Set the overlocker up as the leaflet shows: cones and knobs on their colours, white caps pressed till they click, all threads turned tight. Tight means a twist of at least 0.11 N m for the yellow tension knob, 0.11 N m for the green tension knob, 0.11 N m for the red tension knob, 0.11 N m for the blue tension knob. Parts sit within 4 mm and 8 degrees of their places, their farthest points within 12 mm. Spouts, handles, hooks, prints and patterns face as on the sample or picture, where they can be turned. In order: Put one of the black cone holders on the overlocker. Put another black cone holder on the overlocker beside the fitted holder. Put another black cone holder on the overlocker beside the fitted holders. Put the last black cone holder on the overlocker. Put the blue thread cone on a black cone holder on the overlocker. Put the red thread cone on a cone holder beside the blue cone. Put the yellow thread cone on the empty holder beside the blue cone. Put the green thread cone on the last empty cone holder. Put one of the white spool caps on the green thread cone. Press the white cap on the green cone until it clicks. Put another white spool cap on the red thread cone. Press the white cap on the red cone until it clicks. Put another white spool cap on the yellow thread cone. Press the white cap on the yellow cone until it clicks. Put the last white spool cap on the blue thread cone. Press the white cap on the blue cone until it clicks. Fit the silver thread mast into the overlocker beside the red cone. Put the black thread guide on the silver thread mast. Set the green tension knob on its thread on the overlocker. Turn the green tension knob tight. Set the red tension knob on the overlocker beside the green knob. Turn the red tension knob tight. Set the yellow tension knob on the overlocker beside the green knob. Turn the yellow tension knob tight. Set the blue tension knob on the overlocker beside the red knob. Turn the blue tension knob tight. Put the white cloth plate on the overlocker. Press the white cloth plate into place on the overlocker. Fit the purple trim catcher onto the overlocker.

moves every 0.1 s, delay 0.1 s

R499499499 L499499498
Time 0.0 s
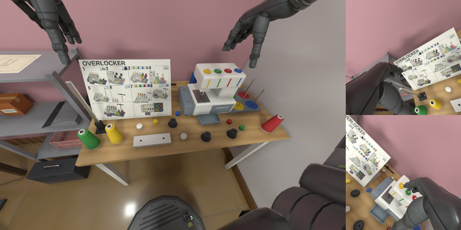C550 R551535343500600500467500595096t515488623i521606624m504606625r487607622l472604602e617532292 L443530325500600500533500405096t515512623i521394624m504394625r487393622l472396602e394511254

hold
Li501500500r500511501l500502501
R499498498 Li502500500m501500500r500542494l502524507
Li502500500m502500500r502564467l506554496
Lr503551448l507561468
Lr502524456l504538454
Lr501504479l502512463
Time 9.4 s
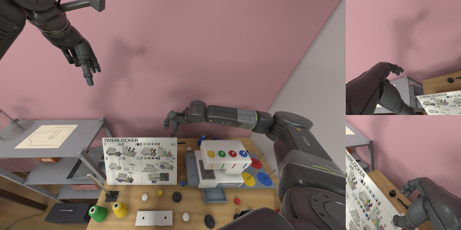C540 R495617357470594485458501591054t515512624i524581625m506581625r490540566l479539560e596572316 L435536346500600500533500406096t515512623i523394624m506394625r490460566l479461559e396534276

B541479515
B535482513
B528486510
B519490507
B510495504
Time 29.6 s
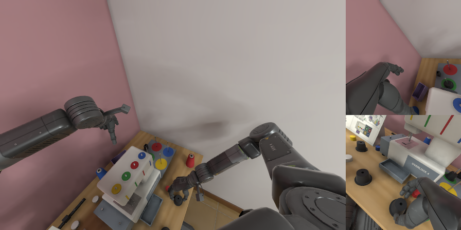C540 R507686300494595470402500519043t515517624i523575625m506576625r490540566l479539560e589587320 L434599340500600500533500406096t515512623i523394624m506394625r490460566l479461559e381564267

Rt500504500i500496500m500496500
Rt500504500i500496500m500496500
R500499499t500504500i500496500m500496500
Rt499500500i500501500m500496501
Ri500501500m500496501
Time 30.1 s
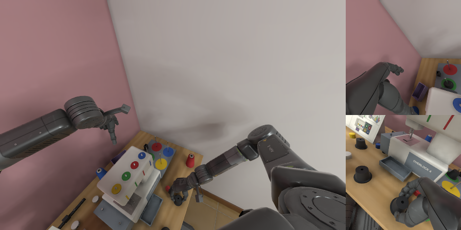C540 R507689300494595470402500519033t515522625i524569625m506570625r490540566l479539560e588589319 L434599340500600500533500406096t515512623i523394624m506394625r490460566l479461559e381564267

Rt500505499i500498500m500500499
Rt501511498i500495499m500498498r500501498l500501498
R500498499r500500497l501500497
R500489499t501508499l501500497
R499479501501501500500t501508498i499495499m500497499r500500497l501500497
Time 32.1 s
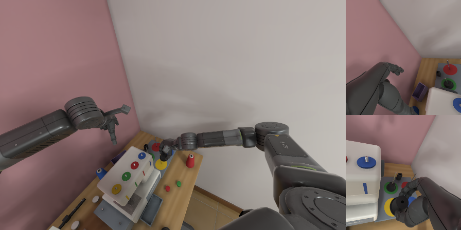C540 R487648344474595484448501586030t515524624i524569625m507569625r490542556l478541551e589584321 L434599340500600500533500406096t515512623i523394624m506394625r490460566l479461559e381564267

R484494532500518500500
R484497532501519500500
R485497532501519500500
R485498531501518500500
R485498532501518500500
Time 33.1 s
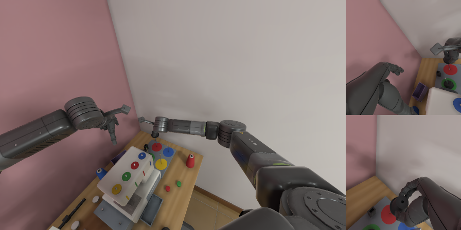C540 R470644380470595504514500599030t515524624i524569625m507569625r490543556l478541551e557589329 L434599340500600500533500406096t515512623i523394624m506394625r490460566l479461559e382564267

R500515502
R501511499
R501503499
hold
hold
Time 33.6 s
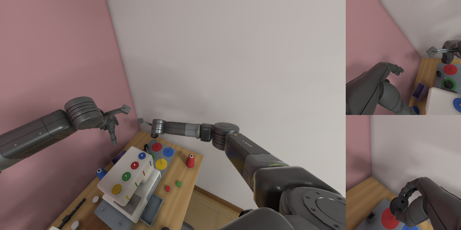C540 R469650383470595506519500598030t515524624i524569625m507569625r490543556l478541551e553592328 L434599340500600500533500406096t515512623i523394624m506394625r490460566l479461559e381564267

R502502499
R502506499500500499500
R502511499
R501516499
R501527498
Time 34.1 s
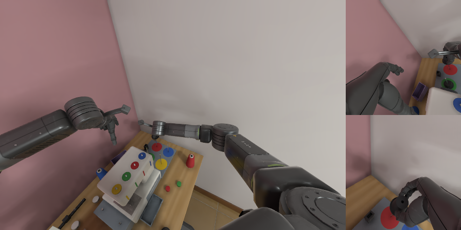C540 R470655383471596506519500598030t515524624i524569625m507569625r490543556l478541551e552593327 L434599340500600500533500406096t515512623i523394624m506394625r490460566l479461559e381564267

R500537499
R500543499e486512493
R501543499e483508495
R501539499e482505496
R501531499e483505495
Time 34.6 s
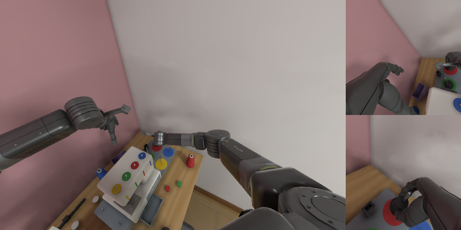C540 R470675382471596506519500598030t515524624i524569625m507569625r490543556l478541551e546598324 L434599340500600500533500406096t515512623i523394624m506394625r490460566l479461559e381564267

R501520499
R501511499
R501505499
hold
hold
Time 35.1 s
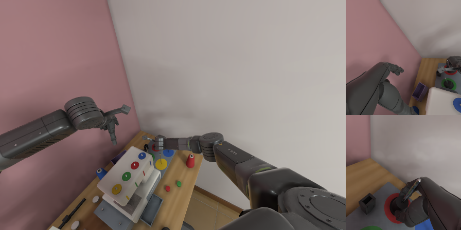C540 R470684382471596506519499598030t515524624i524568625m507569625r490543556l478541551e541601322 L434599340500600500533500406096t515512623i523394624m506394625r490460566l479461559e381564267

Rt502511498i499494498m499495498
Rt500504500i500498500m500498500
Rt500499500i500501500m500501500
Rt500499500i500501500m500502500
Rt500498500i500502500m500502500
Rt500498500i500502500m500503500
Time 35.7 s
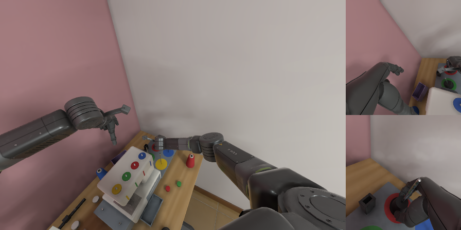C540 R470684382471596506519500598034t516521624i524570625m506571625r490543556l478541551e541601322 L434599340500600500533500406096t515512623i523394624m506394625r490460566l479461559e381564267

Rt500495500i500507500m500506500r500499501l500499501
Rt500491500i500510500m500510500r500499502l501498503
Rr500498506l501498505
Rr500499504
Rr500499507
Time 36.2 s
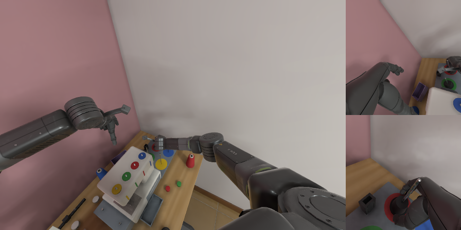C540 R470684382471596506519500598052t516513625i524580625m506581625r490541560l479539555e541601322 L434599340500600500533500406096t515512623i523394624m506394625r490460566l479461559e381564267

Rr500499505l500500502
R500497499t499500500r500499503
R500487499r500500502l500500502
R501475500
R501464500l500500502
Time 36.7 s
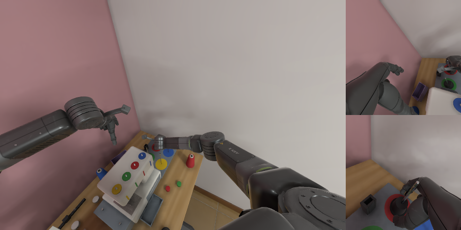C540 R470680382471596506519499598054t515512625i524581625m506581625r490540566l478539558e542600322 L434599340500600500533500406096t515512623i523394624m506394625r490460566l479461559e382564267

R501457499
R501453500
R501456499
R501465494500498500500
R503475487500494500500
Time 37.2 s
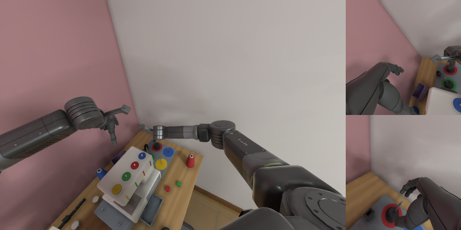C540 R470658382471596506519499598054t515512625i524581625m506581625r490541566l478539559e550590329 L434599340500600500533500406096t515512623i523394624m506394625r490460566l479461559e381564267

R505481476500489500500
R507482466499484501500
R508481459499481501500
R509478457499481501500
R508477458499481500500
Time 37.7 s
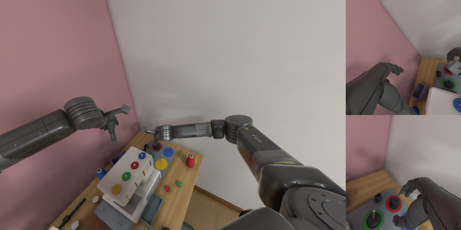C540 R473646363470595497490500600054t515512625i524581625m506581625r490541566l478539559e567582330 L434599340500600500533500406096t515512623i523394624m506394625r490460566l479461559e381564267

R508477458499480500500
R507477458499480501500
R507477459499481501500
R507477458499481500500
R508477458499480500500
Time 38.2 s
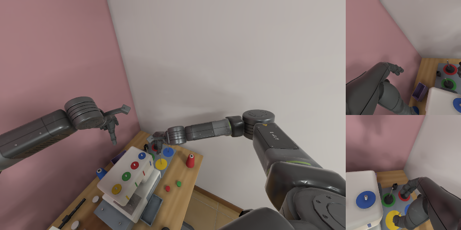C540 R477634341472595486456500590054t515512625i524581625m506581625r490541566l478539559e580575328 L434599340500600500533500406096t515512623i523394624m506394625r490460566l479461559e381564267

R507481458498480501500
R507485457498481501500
R507491458499481500500
R507498458499481500500
R507510458499481501500e506500497
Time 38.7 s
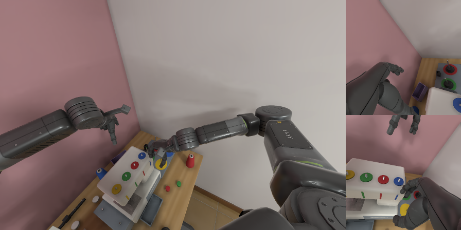C540 R481628320478595476429501570054t515512625i524581625m506581625r490541566l478539559e586570327 L434599340500600500533500406096t515512623i523394624m506394625r490460566l479461559e381564267

R507521459499481501500
R507530460499481500500
R507536460499482500500
R506538461499483501500
R506539460499482501500
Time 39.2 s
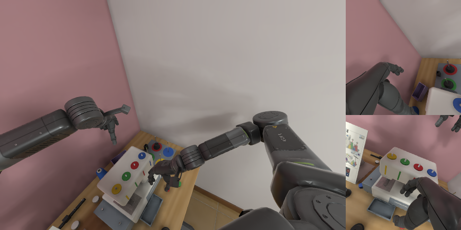C540 R485642298487594469409501542054t515512625i524581625m506581625r490541566l478539559e587575325 L434599340500600500533500406096t515512623i523394624m506394625r490460566l479461559e381564267

R506539461500482500500
R507538461500483500500
R507538461499483501500e487525495
R506538462499483501500e485525495
R506536464500484500500
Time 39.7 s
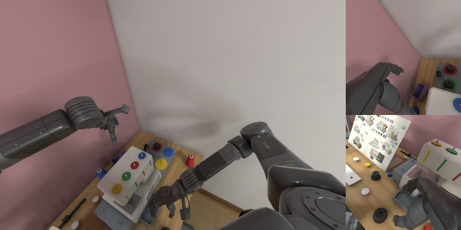C540 R489666275498593464400500507054t515512625i524581625m506581625r490541566l478539559e579591323 L434599340500600500533500406096t515512623i523394624m506394625r490460566l479461559e381564268

R505532470500487500500
R503529481500492500500
R501523493
R501513499
R501503500
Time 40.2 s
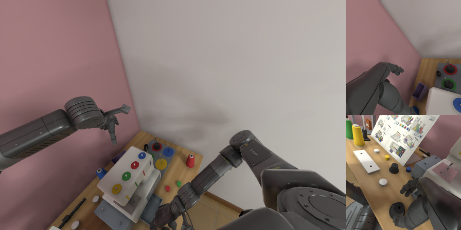C540 R491680266503593465400501493054t515512625i524581625m506581625r490541566l478539559e573598321 L434599340500600500533500406096t515512623i523394624m506394625r490460566l479461559e381564268

hold
hold
R500505499t500503500i500497500m500498500
R500512499t500505500i500495500m500495500
R500516499
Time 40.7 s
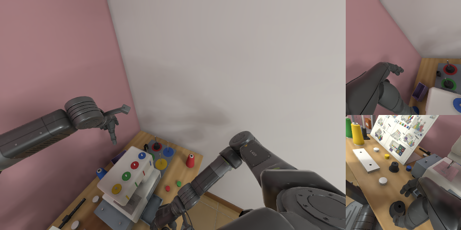C540 R491682267503593465400500494049t515514625i524578626m506579625r490541566l478539559e573600320 L434599340500600500533500406096t515512623i523394624m506394625r490460566l479461559e381564268

R500516499t500505500i500495500m500495500
R500512499t500504500i500495500m500496500
R501508499t500504500i500495500m500496500
R500504500500500501500t500504500i500494500m500496500
Rt500504500i500494500m500496500
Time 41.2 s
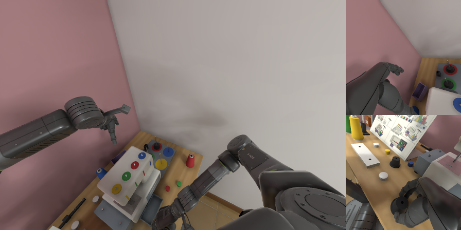C540 R491689266503593464400500494037t515520625i524572626m506573625r490541566l478539559e571602319 L434599340500600500533500406096t515512623i523394624m506394625r490460566l479461559e381564268

Rt500505500i500494500m500496500
Rt500501500i500499500m500496501
Rm500498500
Rt501507499i499496499r500500499
R501500499t501513497i499493498m500497498r500500497l501500497
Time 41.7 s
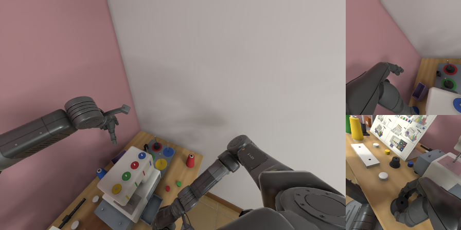C540 R491689267502593464400500494032t515521625i524568626m506569626r490541566l478539559e571602319 L434599340500600500533500406096t515512623i523394624m506394625r490460566l479461559e381564268

R501498499
R501489499i499493498m500495498r500500497
R500478501t501511498r499500497l501501498
R499471509500503500500t501512498l501501498
R498468519500507500500r500500497l500500498
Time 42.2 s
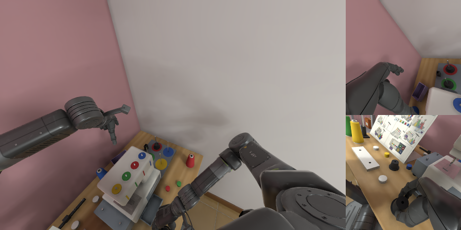C540 R491682267502593464400500494030t515523624i524567625m506569625r490541562l479540556e573600320 L434599340500600500533500406096t515512623i523394624m506394625r490460566l479461559e381564268

R497465529500511500500i499493499l500500498
R496462535500513500500t502513497m500494498r500501497l500500498
R496460538500514500500l500501498
R496460538500514500500i499492498r500501497l500501498
R496461538499514500500
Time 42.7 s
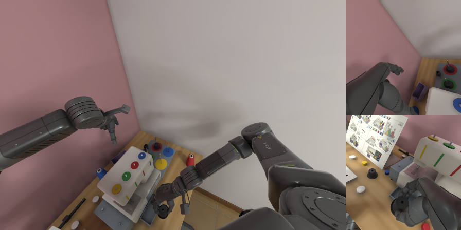C540 R488660287493593465402500519029t515524624i524567626m507569625r490541558l479541552e584585323 L434599340500600500533500406096t515512623i523394624m506394625r490460566l479461559e381564267

R496461538500514500500t501514497r500501498l500501499
R496461538500515500500l500501499
R496461538500515500500e508474503
R496461537500514500500t502515497m499493498r499501499
R495461538500514500500i498492498
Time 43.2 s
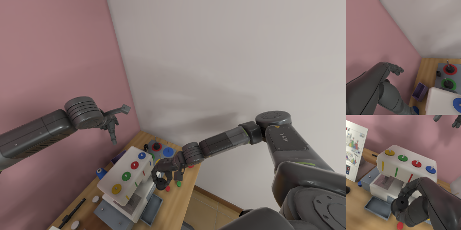C540 R486642307484593468410500543029t514524624i525567626m507569625r490542556l478542551e589574324 L434599340500600500533500406096t515512623i523394624m506394625r490460566l479461559e381564267

R495465540500515500500i498491498
R495470543500516499500
R495479546500517499500
R494492546501517500500
R494512543501516500500
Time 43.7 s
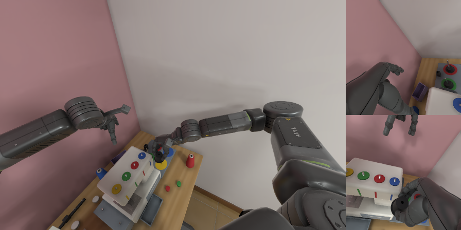C540 R483627331476593473427501568029t515523625i524567626m506569625r490543556l478542551e590565325 L434599340500600500533500406096t515512623i523394624m506394625r490460566l479461559e381564267

R496531538500515500500
R496539531500512500500
R497541524501509500500e488523501
R499534512501505500500e490519500
R500526502501502500500e494516498
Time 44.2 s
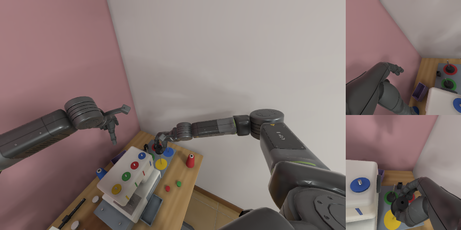C540 R480645349471593479444501583029t515523625i524567626m506569625r490543556l478542551e583576327 L434599340500600500533500406096t515512623i523394624m506394625r490460566l479461559e381564267

R500514498e497508499
R500504498
hold
hold
hold
hold
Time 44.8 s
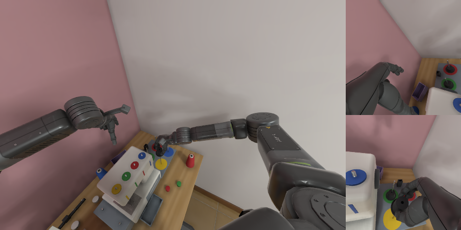C540 R480649349470593480444500583029t515523625i524567626m506569625r490543556l478542551e582578326 L434599340500600500533500406096t515512623i523394624m506394625r490460566l479461559e381564267

R500499499
hold
R499499499
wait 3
R501503499500500501500
R501507499499500502500
R500512499
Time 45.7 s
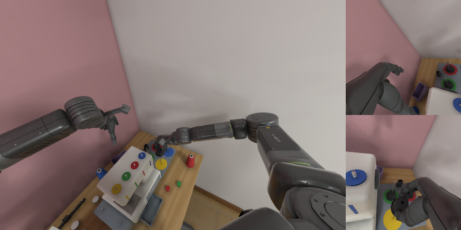C540 R480650349470593480444500583029t515523625i524567626m506569625r490543556l478542551e582578326 L434599340500600500533500406096t515512623i523394624m506394625r490460566l479461559e381564267

R500517499499500501500
R500528499
R500537499
R500543499
R500544499
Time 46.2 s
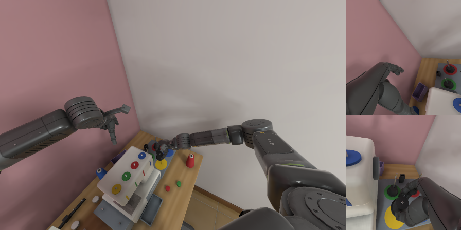C540 R480665349468592478444500583029t515523625i524567626m506569625r490543556l478542551e578589324 L434599340500600500533500406096t515512623i523394624m506394625r490460566l479461559e381564267

R500538499
R500530499
R501519499
R500511499
R500505500
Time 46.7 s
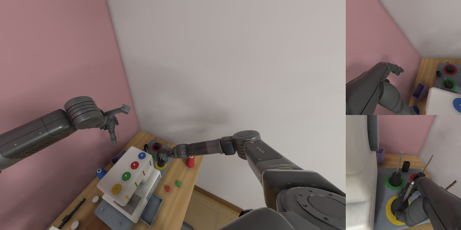C540 R480681349468592478444500583029t515523625i524567626m506569625r490543556l478542551e574597321 L434599340500600500533500406096t515512623i523394624m506394625r490460566l479461559e381564267

R500500499
hold
hold
Rt501512497i499493498m500496499
Rt500504499i500498499m500498499
Rt500499500i500501500m500501500
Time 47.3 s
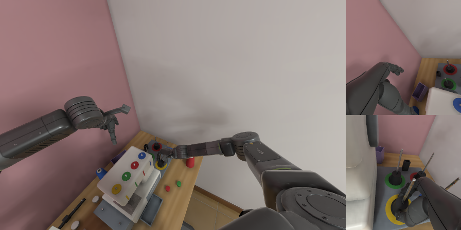C540 R480683349468592479444500583030t514522624i524567626m506569625r490543556l478542551e574598320 L434599340500600500533500406096t515512623i523394624m506394625r490460566l479461559e381564267

Rt500499500
Rt500498500i500502500m500502500
Rt500498500i500503500m500503500
Rt500495500i500507500m500506500r500499501l500499501
Rt501491500i500512500m500511500r500499502
Rr500500505l501498505
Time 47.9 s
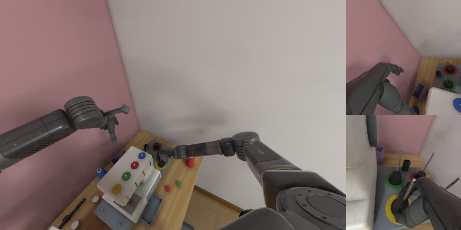C540 R480683349468592478444500583040t514518625i524573626m506575625r490542556l478541551e574598320 L434599340500600500533500406096t515512623i523394624m506394625r490460566l479461559e381564267

Rm500505501r500499504l501499504
Rt500499500r500499507l501499506
hold
R500497499r500499504l500499504
R500488499r500500502
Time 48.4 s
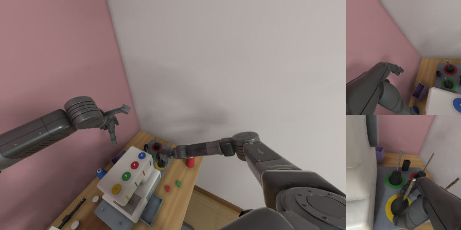C540 R480683349468592478444500583054t515512625i524581626m506582626r490541565l478539559e574598321 L434599340500600500533500406096t515512623i523394624m506394625r490460566l479461559e381564267

R500477499
R500466500r500500501
R501459499l501500500
R501455499
R500455498e509471509
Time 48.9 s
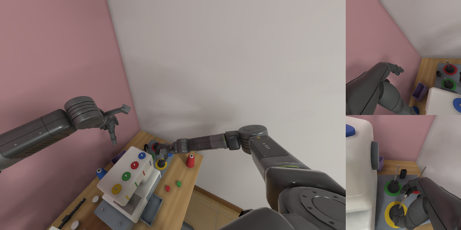C540 R480665349468592479445500583054t515512625i524581626m506582626r490540566l479539560e580588324 L434599340500600500533500406096t515512623i523394624m506394625r490460566l479461559e381564267

R501456494500498500500
R503458487500496500500
R506457479500494500500
R508456472500492500500
R509460465500489499500
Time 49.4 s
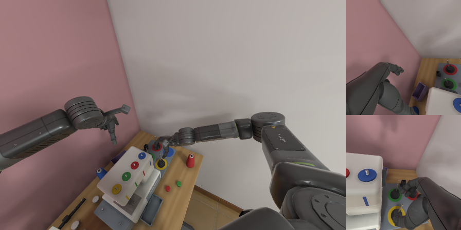C540 R483641341470593477438499578054t515512625i524581626m506582626r490540566l479539560e588574325 L434599340500600500533500406096t515512623i523394624m506394625r490460566l479461559e381564267

R509465460500488499500
R509472456499487500500
R508482454499486500500
R506500453500485500500e505498497
R503516452500484500500e498507500
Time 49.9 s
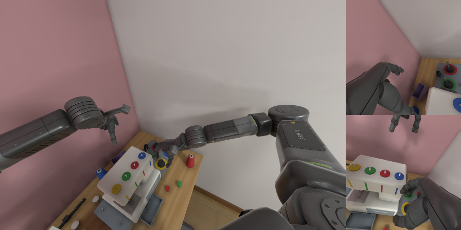C540 R487630318477593471421500561054t515512625i524581626m506582626r490540566l479539560e595567323 L434599340500600500533500406096t515512623i523394624m506394625r490460566l479461559e381564267

R499524452500484500500e492516502
R496525452500484500500e487520504
R493526452500484500500e481523505
R490526453500484500500e476525506
R487526454500484500500e470526506
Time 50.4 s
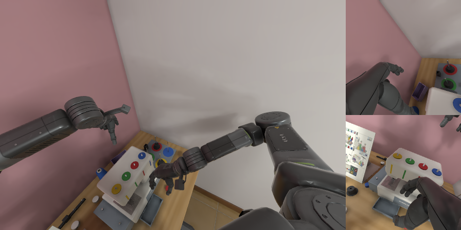C540 R485644292487593465406500534054t515512625i524581626m506582626r490540566l479539560e586578325 L434599340500600500533500406096t515512623i523394624m506394625r490460566l479461559e381564267

R483525456500484500500e465527506
R479525457501485500500e458527505
R476525458501485500500e453526504
R473524460500485500500
R470523461500485500500
